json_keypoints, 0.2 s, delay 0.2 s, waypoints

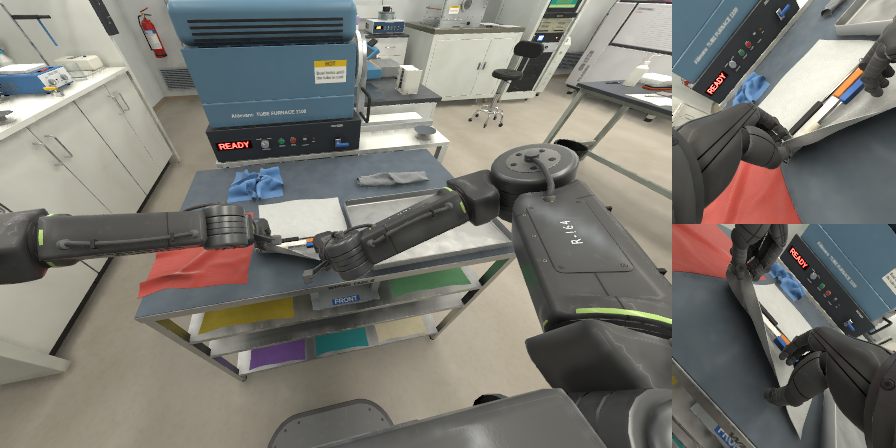R 473 -46 22, 13 3 -99, 97 21 14, 43, tips 12 12 105, 18 67 105, 3 67 105, -10 68 102, -23 69 92. L 514 94 52, 0 0 -100, -99 13 0, 0, tips 13 -38 102, 18 -50 104, 3 -46 104, -11 -45 102, -23 -47 92. Base. Camera 133 -15 504, 68 -13 -72, -19 -98 0
{"right": {"points": [456.4, -50.1, 140.7, 442.0, -53.0, 17.5, 503.0, -39.9, 26.2], "thumb": [12.5, 11.5, 104.7], "index": [17.7, 67.0, 105.4], "middle": [3.4, 67.2, 105.2], "ring": [-10.4, 67.6, 102.4], "little": [-23.2, 69.0, 92.0]}, "left": {"points": [514.2, 93.9, 171.9, 504.3, 95.2, 51.9, 524.1, 92.5, 51.9], "thumb": [13.3, -37.8, 102.1], "index": [18.0, -49.5, 104.4], "middle": [3.1, -46.3, 103.6], "ring": [-10.7, -44.9, 102.3], "little": [-22.8, -46.6, 91.8]}, "base": [0.0, 0.0, 0.000]}

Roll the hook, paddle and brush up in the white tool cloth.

{"right": {"points": [461.3, -48.7, 134.8, 450.2, -50.7, 12.0, 505.2, -39.0, 20.0], "thumb": [12.5, 15.0, 104.7], "index": [17.7, 64.5, 105.4], "middle": [3.4, 64.8, 105.2], "ring": [-10.4, 62.7, 102.4], "little": [-23.3, 65.0, 92.0]}, "left": {"points": [514.1, 93.8, 171.6, 504.1, 95.0, 51.6, 524.1, 92.5, 51.6], "thumb": [14.0, -48.2, 97.3], "index": [17.0, -41.5, 102.4], "middle": [3.4, -45.0, 102.9], "ring": [-10.7, -44.8, 102.3], "little": [-22.9, -47.5, 91.9]}, "base": [-0.2, 0.8, 0.000]}
